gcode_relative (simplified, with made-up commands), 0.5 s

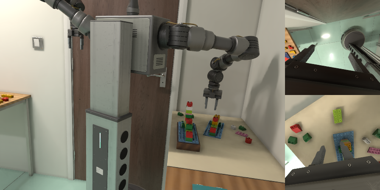R 482 -345 104, 8 2 -100, 20 -98 -1, 47. L 139 545 426, 0 0 -100, 0 -100 0, 110. Base. Camera -896 -687 496, 82 52 -24, 55 -84 6

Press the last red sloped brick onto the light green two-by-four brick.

T1 G91 G1 X32.7 Y101.7 Z-17.0 A1.5 B-9.1 C4.3 S47.4
